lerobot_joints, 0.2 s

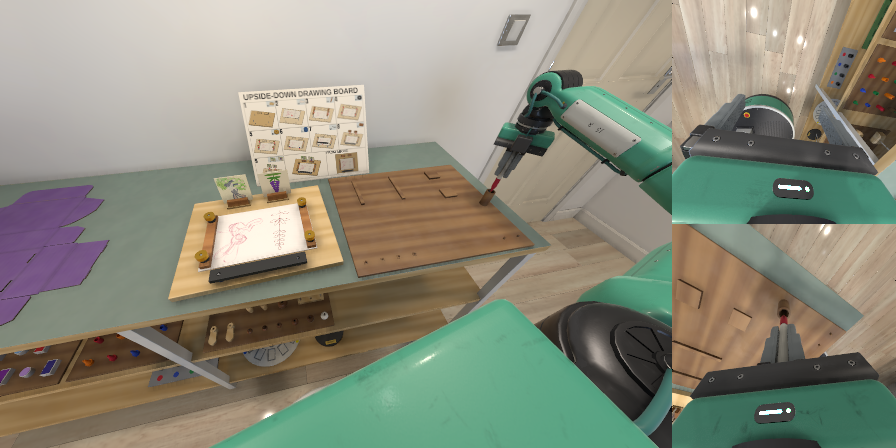R joints 91 90 -78 85 -89 104 -125, 449 -691 129, -2 3 -100, -86 -52 0, 11. L joints 98 130 -93 128 -91 95 -103, 200 602 44, 0 -1 -100, 98 -19 0, 110. Torso joints 493. Base. Head -23 46. Camera 126 -32 485, 64 -27 -72, -39 -92 0
{"right_j1.pos": 90.9, "right_j2.pos": 89.5, "right_j3.pos": -78.1, "right_j4.pos": 85.3, "right_j5.pos": -89.4, "right_j6.pos": 103.9, "right_j7.pos": -125.1, "right_grip.pos": 10, "left_j1.pos": 98.0, "left_j2.pos": 129.9, "left_j3.pos": -93.1, "left_j4.pos": 127.5, "left_j5.pos": -91.5, "left_j6.pos": 95.5, "left_j7.pos": -103.1, "left_grip.pos": 100, "t1.pos": 492.5, "forward.pos": 0.0, "left.pos": 0.0, "turn_left.pos": 0.0, "pan.pos": -23.1, "tilt.pos": 45.7}

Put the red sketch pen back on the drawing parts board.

{"right_j1.pos": 88.6, "right_j2.pos": 90.2, "right_j3.pos": -79.5, "right_j4.pos": 86.0, "right_j5.pos": -88.9, "right_j6.pos": 100.1, "right_j7.pos": -125.1, "right_grip.pos": 0, "left_j1.pos": 98.0, "left_j2.pos": 129.9, "left_j3.pos": -93.1, "left_j4.pos": 127.5, "left_j5.pos": -91.5, "left_j6.pos": 95.5, "left_j7.pos": -103.1, "left_grip.pos": 100, "t1.pos": 492.5, "forward.pos": 0.0, "left.pos": 0.0, "turn_left.pos": 0.0, "pan.pos": -23.1, "tilt.pos": 45.7}
